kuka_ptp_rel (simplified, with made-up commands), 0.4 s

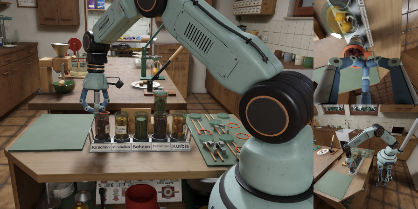R joints 70 46 71 15 63 -101, 211 -571 137, 7 6 -100, 91 40 9, 4, tips 0 -11 133, 8 6 132, -8 4 132. Torso joints 268. Base. Camera 407 341 465, -42 -86 -30, -90 43 3

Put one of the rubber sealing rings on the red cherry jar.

PTP_REL {A1 -1.70, A2 -0.09, A3 0.35, A4 -4.47, A5 -1.27, A6 3.82}
GRIP(1.8)
SET_thumb({thumb_x 0.0, thumb_y -5.5, thumb_z 3.5})
SET_index({index_x 3.0, index_y 6.3, index_z 3.6})
SET_middle({middle_x -1.6, middle_y 3.9, middle_z 2.1})
